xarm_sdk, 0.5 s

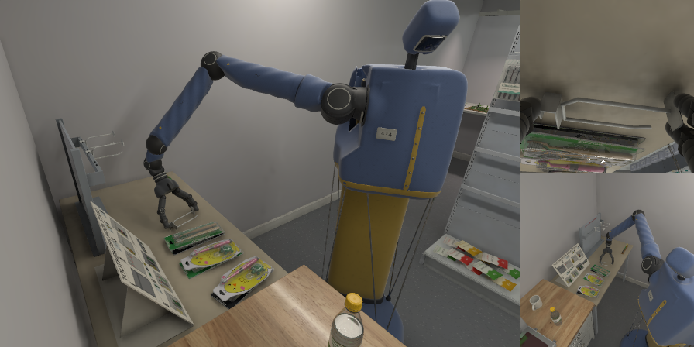R 286 -865 851, 19 54 -82, -93 37 3, 136, tips 0 -81 178, 15 79 179, -15 76 179. Base. Camera 1246 -245 1582, -87 -23 -43, -26 96 2
arm.set_servo_cartesian([285.9, -864.8, 850.9, 177.8, 34.6, -113.1])
arm.set_gripper_position(758)
arm.move_thumb(0.0, -80.5, 178.3)
arm.move_index(15.2, 79.3, 178.6)
arm.move_middle(-15.2, 76.1, 179.4)
base.move(0.0, 0.0, 0.0)

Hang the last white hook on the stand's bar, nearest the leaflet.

arm.set_servo_cartesian([284.1, -866.9, 893.0, 177.5, 34.1, -113.3])
arm.set_gripper_position(674)
arm.move_thumb(0.0, -53.1, 181.4)
arm.move_index(15.2, 55.6, 181.7)
arm.move_middle(-15.2, 56.6, 181.6)
